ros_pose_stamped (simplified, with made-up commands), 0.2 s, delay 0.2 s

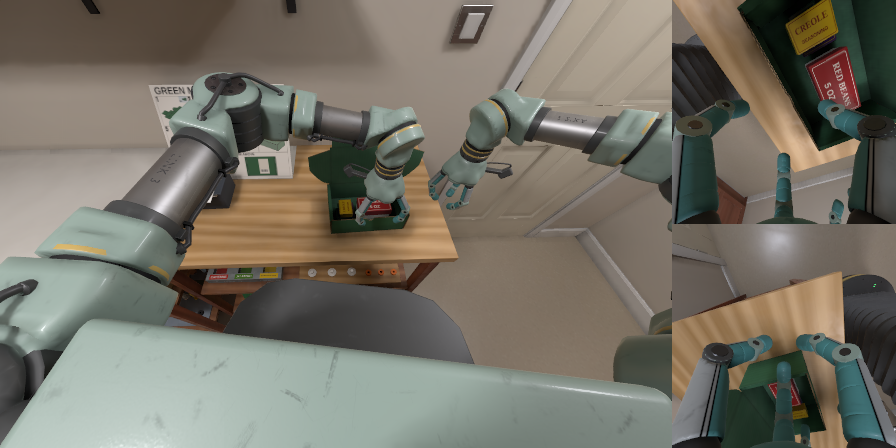R 525 -249 980, 0 0 -100, -79 61 -1, 33, tips 0 -24 146, 21 12 147, -21 12 146. L 457 -61 974, 0 -1 -100, 98 21 0, 87, tips 0 52 147, 44 -26 146, -45 -26 146. Base. Head 6 57. Camera 86 14 1459, 55 6 -83, 11 -99 0
right_pose: {position: {x: 0.5249, y: -0.2491, z: 0.9800}, orientation: {x: -0.439, y: 0.898, z: -0.003, w: 0.001}}
right_gripper: {position: 0.0325}
right_thumb: {thumb_x: 0.0000, thumb_y: -0.0239, thumb_z: 0.1464}
right_index: {index_x: 0.0212, index_y: 0.0125, index_z: 0.1470}
right_middle: {middle_x: -0.0211, middle_y: 0.0121, middle_z: 0.1463}
left_pose: {position: {x: 0.4573, y: -0.0607, z: 0.9740}, orientation: {x: 0.629, y: 0.777, z: -0.001, w: 0.004}}
left_gripper: {position: 0.0872}
left_thumb: {thumb_x: 0.0000, thumb_y: 0.0515, thumb_z: 0.1470}
left_index: {index_x: 0.0444, index_y: -0.0259, index_z: 0.1463}
left_middle: {middle_x: -0.0448, middle_y: -0.0261, middle_z: 0.1464}
base: {forward: 0.0000, left: 0.0000, turn_left: 0.000}
head: {pan: 0.109, tilt: 0.986}

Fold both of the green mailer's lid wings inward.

right_pose: {position: {x: 0.5349, y: -0.2569, z: 0.9719}, orientation: {x: -0.439, y: 0.899, z: 0.003, w: -0.003}}
right_gripper: {position: 0.0323}
right_thumb: {thumb_x: 0.0000, thumb_y: -0.0236, thumb_z: 0.1470}
right_index: {index_x: 0.0208, index_y: 0.0124, index_z: 0.1469}
right_middle: {middle_x: -0.0213, middle_y: 0.0126, middle_z: 0.1466}
left_pose: {position: {x: 0.4673, y: -0.0685, z: 0.9684}, orientation: {x: 0.629, y: 0.777, z: -0.002, w: -0.003}}
left_gripper: {position: 0.0877}
left_thumb: {thumb_x: 0.0000, thumb_y: 0.0513, thumb_z: 0.1470}
left_index: {index_x: 0.0446, index_y: -0.0264, index_z: 0.1463}
left_middle: {middle_x: -0.0451, middle_y: -0.0269, middle_z: 0.1463}
base: {forward: 0.0447, left: -0.0340, turn_left: 0.039}
head: {pan: 0.108, tilt: 0.985}
